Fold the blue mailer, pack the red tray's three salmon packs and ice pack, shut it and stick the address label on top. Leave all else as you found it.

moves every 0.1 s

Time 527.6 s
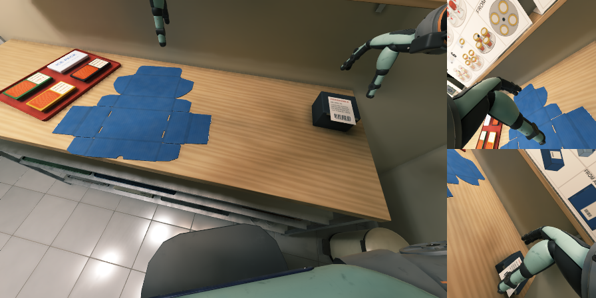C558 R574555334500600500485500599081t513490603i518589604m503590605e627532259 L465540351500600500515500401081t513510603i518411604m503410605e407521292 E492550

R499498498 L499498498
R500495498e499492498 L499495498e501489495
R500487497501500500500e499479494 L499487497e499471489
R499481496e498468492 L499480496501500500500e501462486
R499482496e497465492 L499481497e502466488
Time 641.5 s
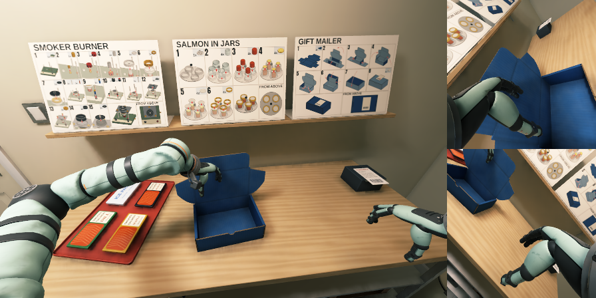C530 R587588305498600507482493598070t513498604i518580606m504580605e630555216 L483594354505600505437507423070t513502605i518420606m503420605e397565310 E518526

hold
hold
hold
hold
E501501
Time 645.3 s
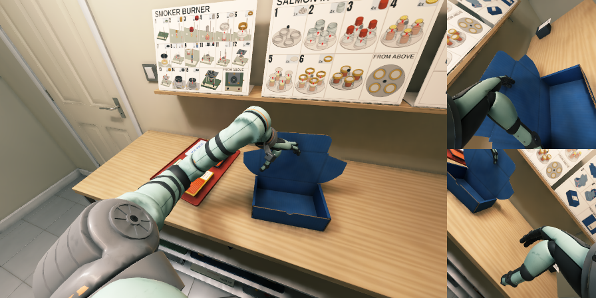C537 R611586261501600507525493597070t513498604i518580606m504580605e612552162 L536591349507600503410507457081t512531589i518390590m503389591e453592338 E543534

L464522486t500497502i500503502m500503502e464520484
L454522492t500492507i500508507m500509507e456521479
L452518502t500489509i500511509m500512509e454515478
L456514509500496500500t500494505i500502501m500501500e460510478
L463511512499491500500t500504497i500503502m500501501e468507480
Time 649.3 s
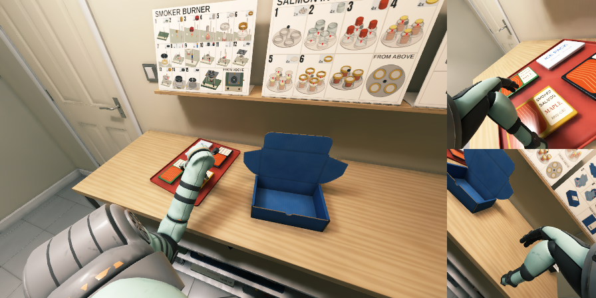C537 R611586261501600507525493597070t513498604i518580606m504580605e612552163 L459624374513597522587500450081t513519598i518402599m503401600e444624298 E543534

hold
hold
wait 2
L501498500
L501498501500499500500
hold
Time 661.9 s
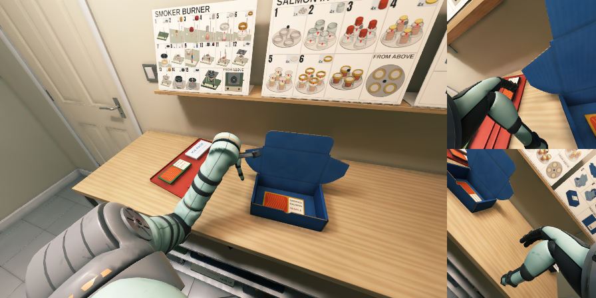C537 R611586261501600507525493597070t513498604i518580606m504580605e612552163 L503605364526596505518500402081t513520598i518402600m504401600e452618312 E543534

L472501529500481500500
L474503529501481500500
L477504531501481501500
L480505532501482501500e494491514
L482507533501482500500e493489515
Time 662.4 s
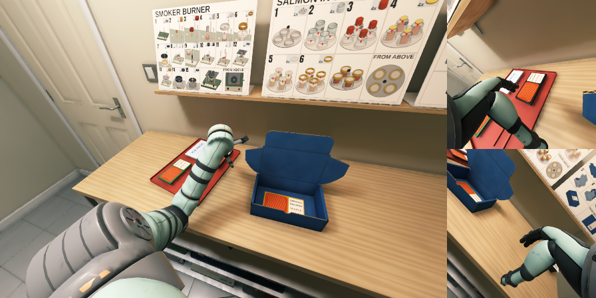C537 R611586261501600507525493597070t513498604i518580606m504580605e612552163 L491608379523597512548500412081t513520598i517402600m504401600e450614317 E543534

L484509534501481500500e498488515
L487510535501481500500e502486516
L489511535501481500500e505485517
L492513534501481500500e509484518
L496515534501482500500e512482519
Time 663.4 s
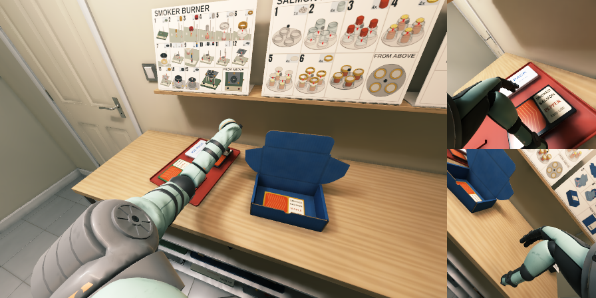C537 R611585261501600507525493597070t513498604i518580606m504580605e612552162 L484623413513597522587500450081t513520598i517402600m504401600e456599332 E543534

L499498499
hold
L500501500
L500510502
L500519503500499500500
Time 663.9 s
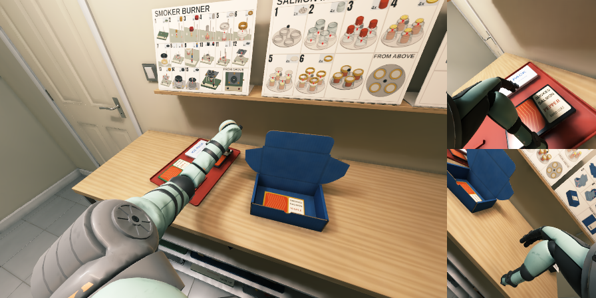C537 R611585261501600507525493597070t513498604i518580606m504580605e612552162 L484626414513597522587500450081t513520598i517402600m504401600e456599332 E543534

L499519503
L499516501
L499513499
L500510499
L500506499
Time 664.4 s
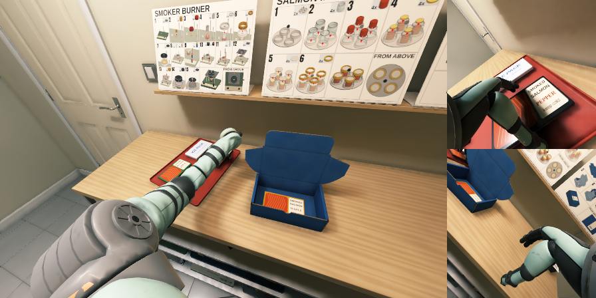C537 R611585261501600507525493597070t513498604i518580606m504580605e612552162 L484635415512597522587500451081t513520598i517402600m504401600e456600332 E543534

L499501499
hold
Lt500497501i500507503m500503502
Lt500492505i500517506m500508505
Lt500489506i500518504m500512505
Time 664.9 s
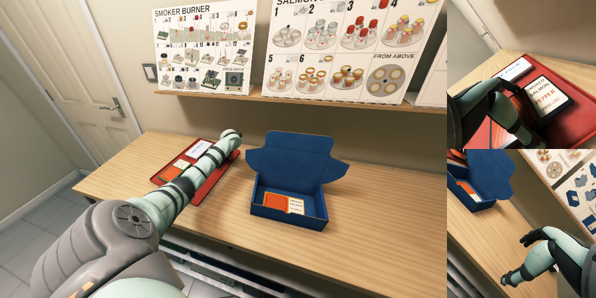C537 R611585261501600507525493597070t513498604i518580606m504580605e612552162 L484636415512597523587500451081t512517600i517411604m504404602e456600332 E543534

Li501502501m500513503
Lt500498501i501494498m500512501
Lm500511500
Lt500491503i500508502m500500501
Lt500480505i499513503m500501501
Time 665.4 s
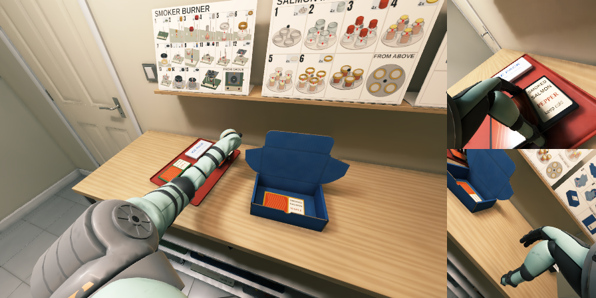C537 R611585261501600507525493597070t513498604i518580606m504580605e612552162 L484636415513597522587500451081t513514602i518415606m503418605e456600332 E543534

L500497499t500473505i499514502m500503500
L500492499m500505500
L499483500e499495503
L499471499t501478504i500512501e500493505
L499465499t501488501i500507498m500504500
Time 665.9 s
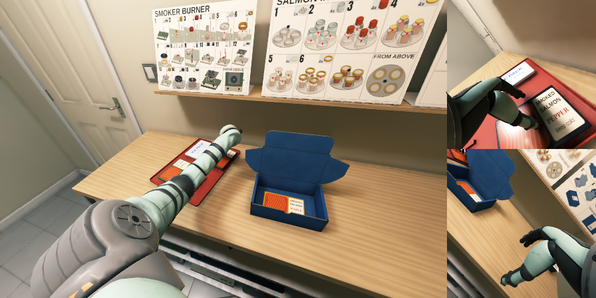C537 R611586261501600507525493597070t513498604i518580606m504580605e612552162 L484628415513597523587500451051t513490607i517431608m503421606e456599333 E543534

L499476499m500504499
Lt500512497i501485496m500502499
Lt499515497i501488498
Li500493499
Lt500504499i500499500
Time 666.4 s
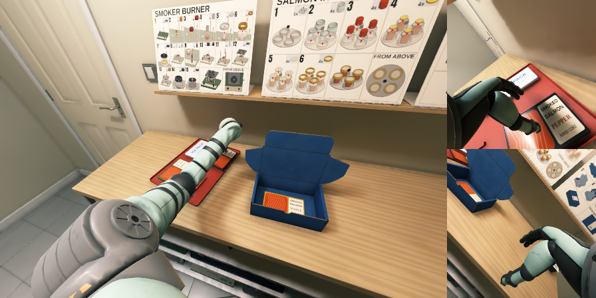C537 R611586261501600507525493597070t513498604i518580606m504580605e612552162 L484623415513597522587500451062t513498605i518424605m503424605e457598333 E543534

Lt500494500i500505500m500503500
L508502495500501500500t500495501i500503501m500501501
L521508489500502500500t500502501i500497501m500496501
L527512486500502500500t500510500i500490500m500490500
L525513487500502500500t500511499i500490499m500490499
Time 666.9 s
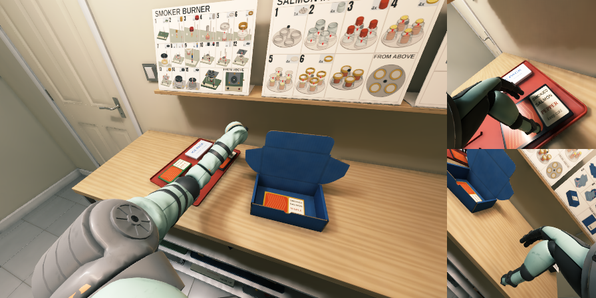C537 R611586261501600507525493597070t513498604i518580606m504580605e612552162 L492626411513597522586500449066t513500606i518421606m503421606e461600332 E543534

L516513491500502499500
L506514496m500497500
L497510500
L491504504
L487503507
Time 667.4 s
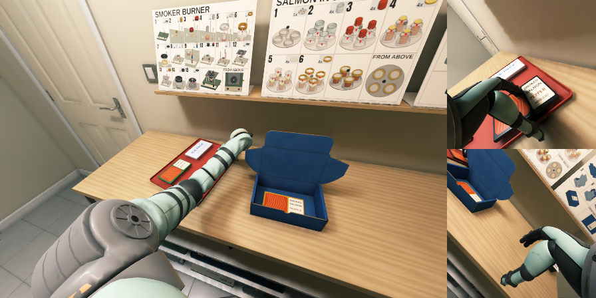C537 R611586261501600507525493597070t513498604i518580606m504580605e612552163 L495632411513597523585501447078t513507604i518415605m504417605e462602331 E543534

L486503508m499497501
L489497507e492495505
L493488504m498496500
L494484502t500505498i500495498m499492499
L491486501t500510495i500489495m500489496
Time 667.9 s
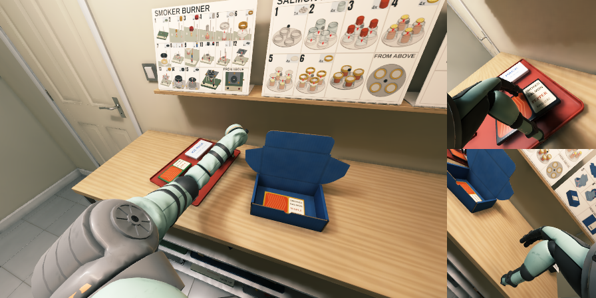C537 R611585261501600507525493597070t513498604i518580606m504580605e612552162 L490628412514597522585500447081t513508604i518414605m503412605e459600332 E543534

L489490501t500511495i500489495m501490496
L489492501
L489493502i500497498m500498498
L489493503
L492495502
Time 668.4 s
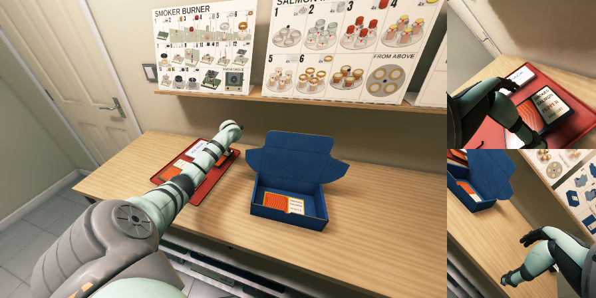C537 R611585261501600507525493597070t513498604i518580606m504580605e612552162 L485624414514597522585500447081t513518599i518403600m503403601e455599333 E543534

L496497500
hold
hold
L500500499
L500510498501500502500
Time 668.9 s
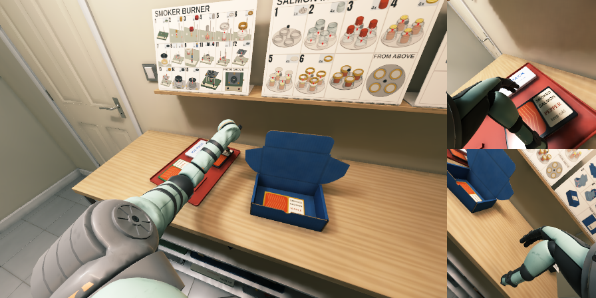C537 R611585261501600507525493597070t513498604i518580606m504580605e612552162 L484625414514597522585500447081t513519599i518403600m503403601e455599333 E543534

L501519497502501503500
L501519498
L500515499t500501499i500499499m500499499
L499512499
L499510499
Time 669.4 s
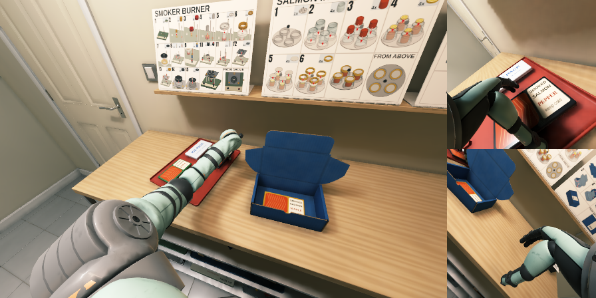C537 R611585261501600507525493597070t513498604i518580606m504580605e612552162 L484634414511597523584503447081t513519598i518402599m503402600e454601331 E543534

L499505499m500499500
hold
hold
Lt500498501i500501501m500502502
Lt500492505i500507505m500508505
Lt500489506i500510506m500512505
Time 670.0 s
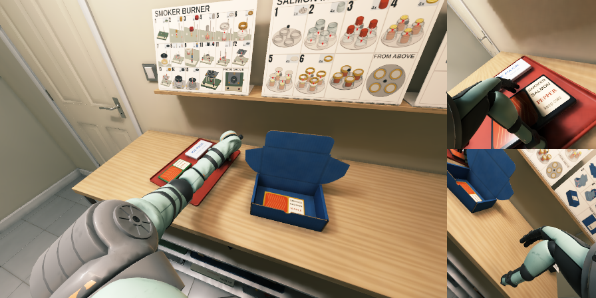C537 R611585261501600507525493597070t513498604i518580606m504580605e612552162 L484636414512597523584503447081t513517600i518403600m503404602e454601331 E543534

Li500513505m500513503
Lt500490502i500514502m500512501
Lt500495501i500505501m500506500
Lt500492502i500499500m500501500
Lt500483504i500503502m500503501
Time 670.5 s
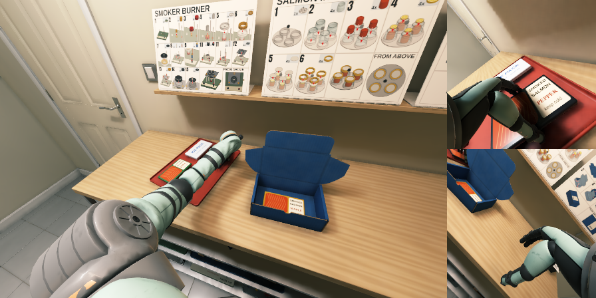C537 R611585261501600507525493597070t513498604i518580606m504580605e612552162 L484636414512597523584503447081t512509603i518413604m503414605e454601331 E543534

L500497499t501477504i499510503m500506501
L500491499t501480503i499513503m500508501e500496503
L499483499t501479503i499516504m500512501e500495504
L499471499t500480503e502495504
L500464499m501512500e505494505
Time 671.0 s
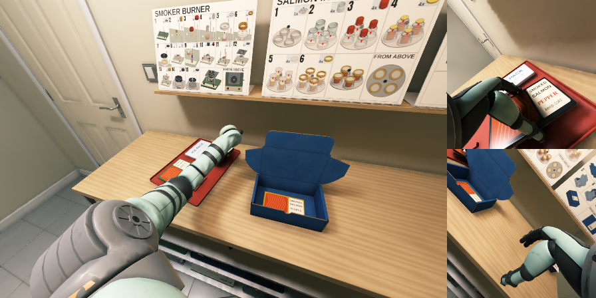C537 R611586261501600507525493597070t513498604i518580606m504580605e612552162 L484627414512597523584503447081t513509604i518414605m503415606e454600332 E543534

L499474499
hold
Lt500476503i500512502m501508500
hold
L499495498500501501500
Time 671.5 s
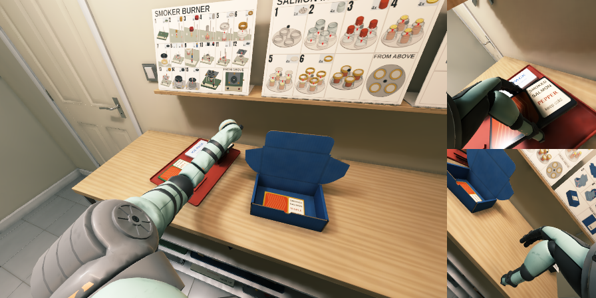C537 R611586261501600507525493597070t513498604i518580606m504580605e612552162 L484623414511597523584503446081t513508604i518414605m504414605e455599333 E543534

L498481493500506500500
L497467486500512500500t500478503m500511500
L495466476500516500500
L495472469500518500500e478510490
L497479465499519500500
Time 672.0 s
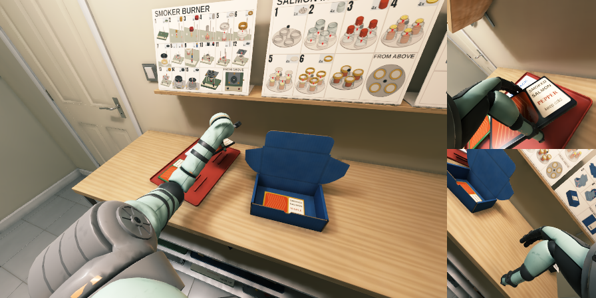C537 R611585261501600507525493597070t513498604i518580606m504580605e612552162 L483608402517596520567504426081t512508604i518414605m503414605e447603329 E543534

L499484462499519500500
L502489461499519500500
L505492461498519500500
L508494461498518500500e492511485
L512496461499518500500
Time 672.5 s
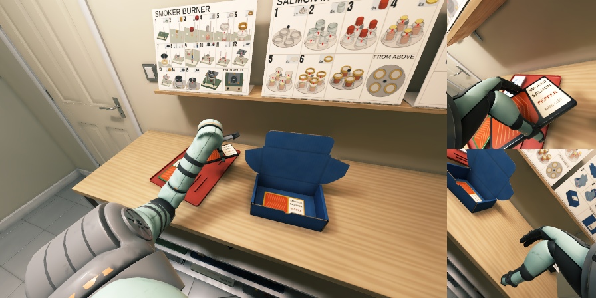C537 R611586261501600507525493597070t513498604i518580606m504580605e612552162 L486604381523597512537503407081t512508604i518414605m503414605e440610320 E543534

L515497462499519500500
L518499464498519499500
L521500466498519499500
L524501467499519500500
L527501469499519500500
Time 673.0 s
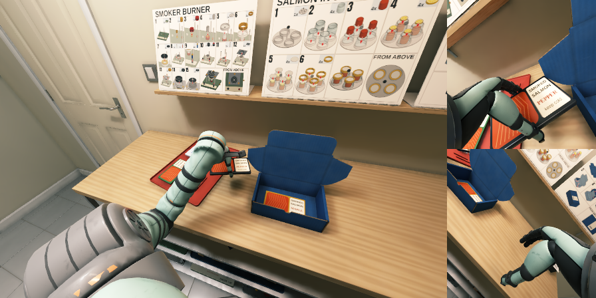C537 R611586261501600507525493597070t513498604i518580606m504580605e612552163 L498605362525597502502502400081t512508604i518414605m503414605e440615314 E543534

L529502472499519500500
L531503474499519499500
L534503476498518499500
L539504476499514499500
L545505476499509499500
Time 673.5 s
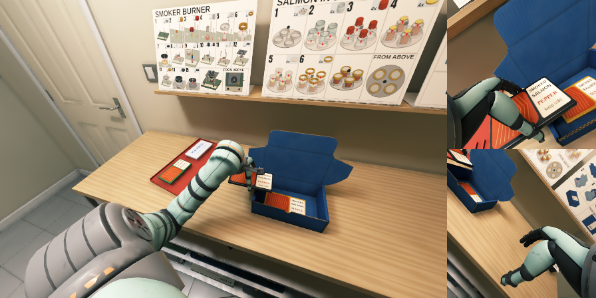C537 R611586261501600507525493597070t513498604i518580606m504580605e612552163 L517608349525597494473501404081t512508604i518414605m503414605e446616314 E543534

L549505479
L550506482
L550507484
L547506487
L528503492
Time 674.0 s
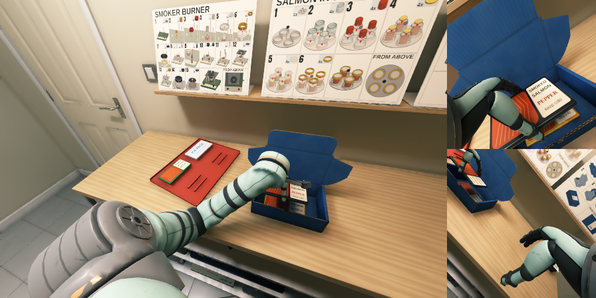C537 R611586261501600507525493597070t513498604i518580606m504580605e612552163 L543612340524597492471500404081t512508604i518414605m503414605e466616314 E543534

L509500496
hold
hold
Lt502478503i498513503
hold
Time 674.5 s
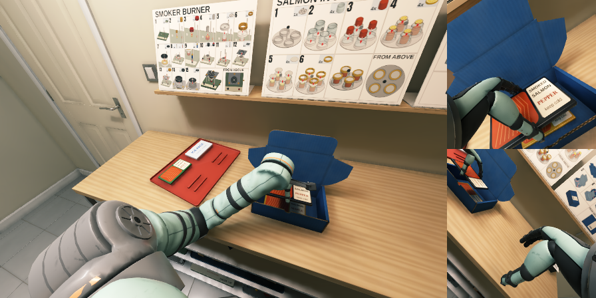C537 R611586261501600507525493597070t513498604i518580606m504580605e612552163 L544612340525597492471500404081t513508604i518414605m503414605e468615314 E543534

L502509503500502500500
L508528508500504500500
L509540509500504500500t499478503i500513503m501510501e480497510
L504542506
L500535502500501499500
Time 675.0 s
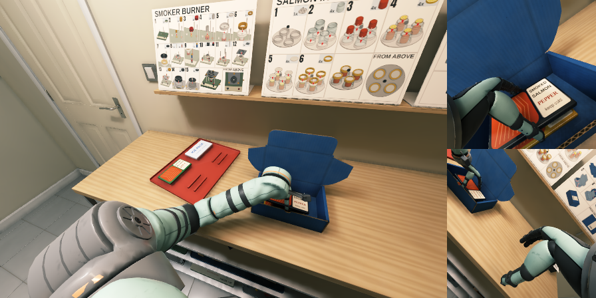C537 R611586261501600507525493597070t513498604i518580606m504580605e612552162 L548628343524597491466500406081t513508604i518413605m503414605e461615316 E543534

L499523500
L498513499t500489502i499506501m500505500
Lt501500500i500499500m499500500
L499500500t500501500m500499500
Lt500501500i500499500m500499500
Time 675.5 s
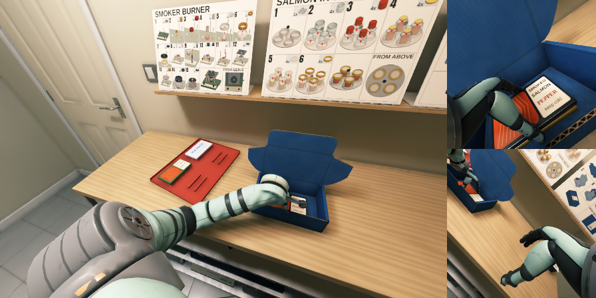C537 R611586261501600507525493597070t513498604i518580606m504580605e612552163 L548635343525597491466500406081t513510603i518412605m503413605e458616315 E543534

Lt500501500i500499500m500498500
Lt500501500i500497499m500497500
Lt500506497i500493496m500495498
Li500495497
Lt500502498i500498498
Lt500499500i500499499
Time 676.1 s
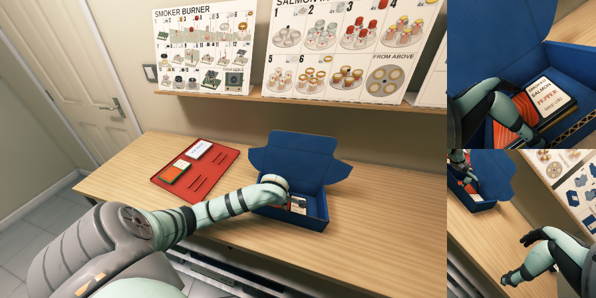C537 R611586261501600507525493597070t513498604i518580606m504580605e612552163 L548635343525597491466500406081t513515601i518409604m503408603e458616315 E543534

hold
hold
L495476499
L490455498
L482451499e505495506
L473456502t500502499i500495497m500497499e498495507
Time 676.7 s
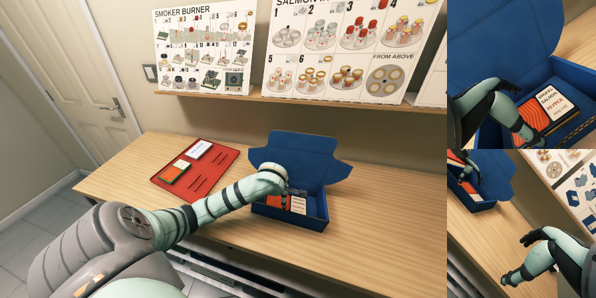C537 R611586261501600507525493597070t513498604i518580606m504580605e612552163 L545623343525596491466500406081t513514601i518410604m503407603e459615317 E543534

L464465506t500506497i500491495m500494497e488497506
L456473510i500491495
L452482513500499501500i500493496
L451489516500496501500i500495497
L453494517500490501500i500496497
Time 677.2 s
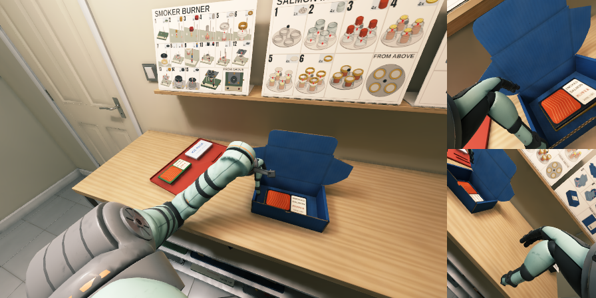C537 R611585261501600507525493597070t513498604i518580606m504580605e612552162 L521608349525596492468500405081t513520598i517405601m503401600e446613318 E543534

L456497517500485501500
L457499517500482501500
L458501518500481500500
L459503520500482500500
L459504521500482501500
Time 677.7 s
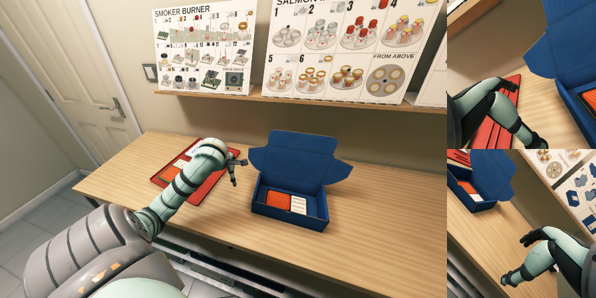C537 R611585261501600507525493597070t513498604i518580606m504580605e612552163 L498608359527596500499500400081t513520598i517404601m503401600e432613314 E543534

L459504522500481501500
L460504522501481501500
L460505523501481501500
L461506523500481501500
L461506523500481500500
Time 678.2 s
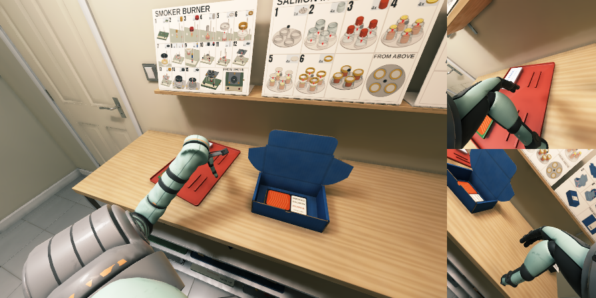C537 R611585261501600507525493597070t513498604i518580606m504580605e612552163 L478611371525597508530500405081t513520598i517404601m503401600e425612310 E543534

L461506523501482501500
L461507523501482501500
L461507522500481500500
L460507521500481501500
L460508520501481501500e494495501
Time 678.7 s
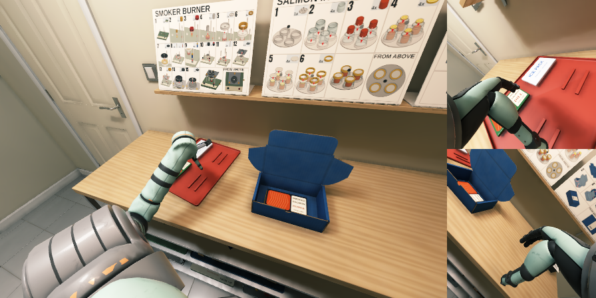C537 R611585261501600507525493597070t513498604i518580606m504580605e612552163 L455615385520597516564499423081t513520598i517404601m503401600e422611309 E543534

L459508517501481501500e492495501
L458509514501482501500e492496499
L456513508501486500500e486496493
L458515502500491500500e480495488
L473509499500495501500
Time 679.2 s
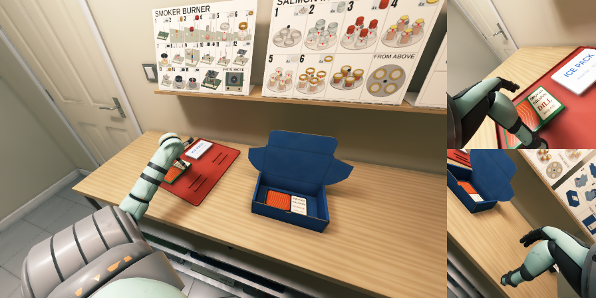C537 R611586261501600507525493597070t513498604i518580606m504580605e612552162 L432623391515597521582499443081t513520598i517404601m503401600e415609306 E543534

L490502499
hold
hold
L501509500501500501500
L501520500502500501500
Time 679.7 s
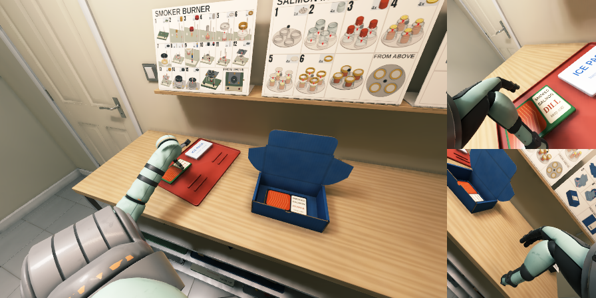C537 R611585261501600507525493597070t513498604i518580606m504580605e612552163 L430625392513597522583501445081t513520598i517404601m503401600e413609305 E543534

L500520500502499501500
L500515500
L500513499
L500510499
L500505499
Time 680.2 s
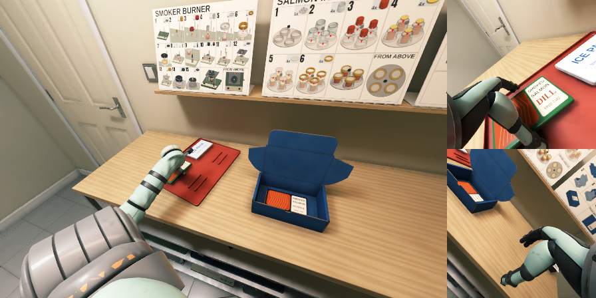C537 R611585261501600507525493597070t513498604i518580606m504580605e612552163 L431635392512596524584503446081t513520598i517404601m503401600e413610303 E543534

hold
hold
Lt500497502i501504502m500503502
L500499499t500491505i500515504m500509505
Lt500488506i500517504m500513505
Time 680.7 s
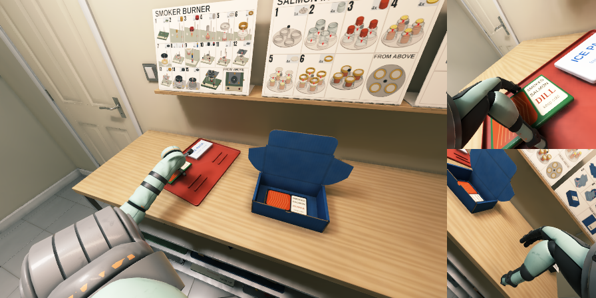C537 R611585261501600507525493597070t513498604i518580606m504580605e612552163 L431635392512596524584503446081t513515601i518414605m503407604e413610302 E543534

Lt500488504i500508502m500513503
Lt500497501i500493498m500512500
Li500499500m500501500
Lt500492502i500511502
Lt500482504i500516503m501503501
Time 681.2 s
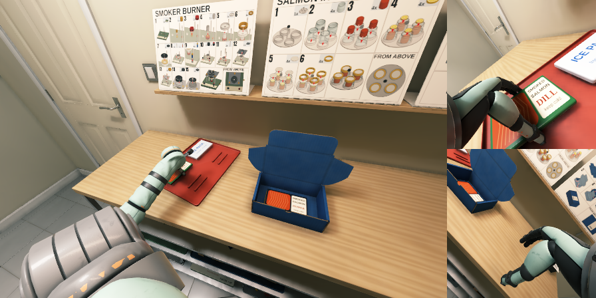C537 R611585261501600507525493597070t513498604i518580606m504580605e612552163 L431635392512596524584503446081t513511603i518416605m503415605e413610302 E543534

L499497499t500477504i500517502m501507501
L499491499m500506501
L500483499t500475504i499520501m500508500e499496505
L500471499
L499463499
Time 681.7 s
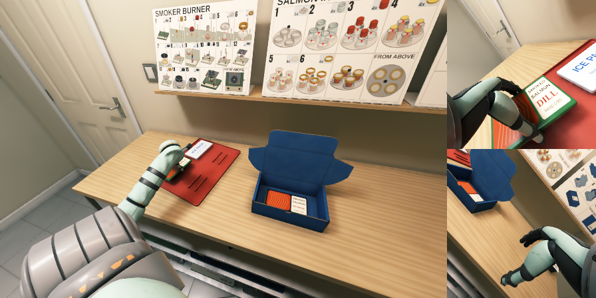C537 R611585261501600507525493597070t513498604i518580606m504580605e612552163 L431626392512596524584503446081t512511603i518417605m503417606e413609304 E543534

L500475499
L500491499
Lt502475504i499518501
hold
L502497499500501500500
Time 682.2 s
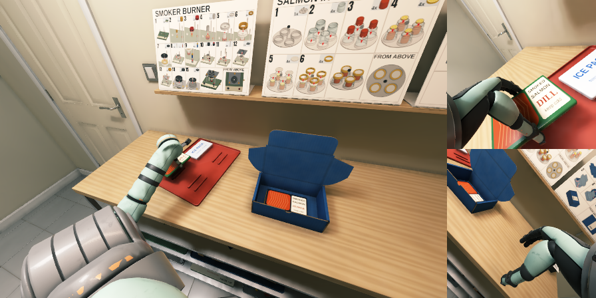C537 R611585261501600507525493597070t513498604i518580606m504580605e612552163 L431623392512596523584503445081t513510603i518417605m503417606e415609306 E543534

L517491498500506500500
L533485496500512500500
L539486492500516500500e505499506
L539489488499517500500e502499503
L536490483499518500500
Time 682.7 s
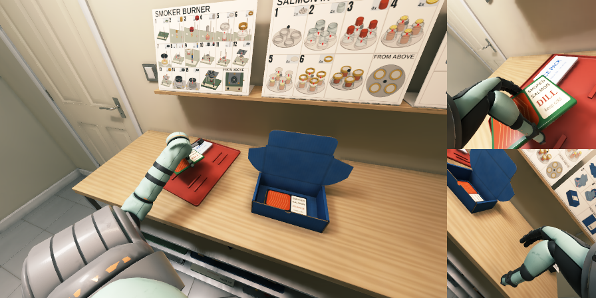C537 R611586261501600507525493597070t513498604i518580606m504580605e612552163 L449617388517597519567503426081t513510603i518417605m503416606e417609308 E543534

L536490480500519499500
L535491479499519499500
L535492478499518499500
L535492477499518499500e502501502
L535492476499518500500e502499504
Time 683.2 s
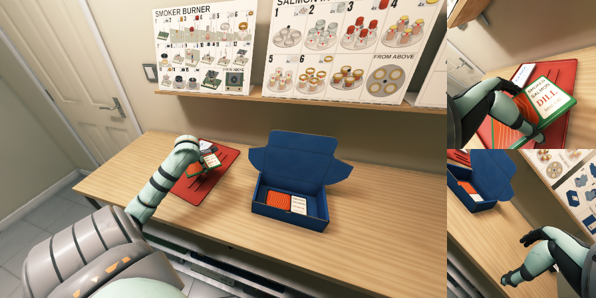C537 R611586261501600507525493597070t513498604i518580606m504580605e612552163 L469613376523597512538502407081t513510603i518417605m503416606e419610308 E543534

L534492476499518500500
L534492476499519499500
L534493476499519499500
L535493477499518499500
L536494478499518499500
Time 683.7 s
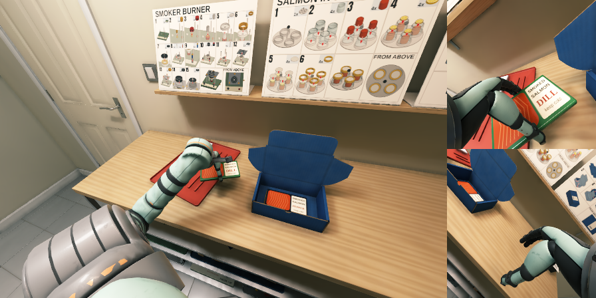C537 R611586261501600507525493597070t513498604i518580606m504580605e612552163 L488610363525597502504501400081t513510603i518417605m503417606e423611311 E543534

L536495478499519499500
L537496479499519499500
L537496480499518499500
L538497481499517499500
L540497481499515499500e528503510
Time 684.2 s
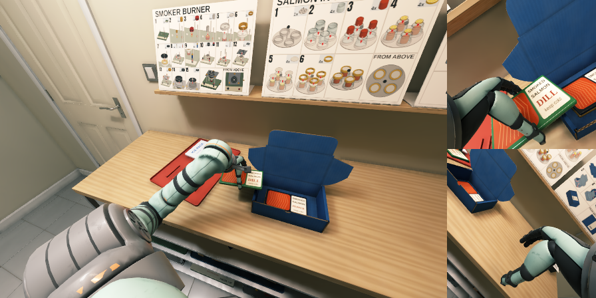C537 R611586261501600507525493597070t513498604i518580606m504580605e612552163 L509609352525597493471500404081t513510603i518417605m503417606e432610317 E543534

L543498481499509499500e536504509
L547500482e542504507
L549501483500501500500e545503504
L549502484
L549504485
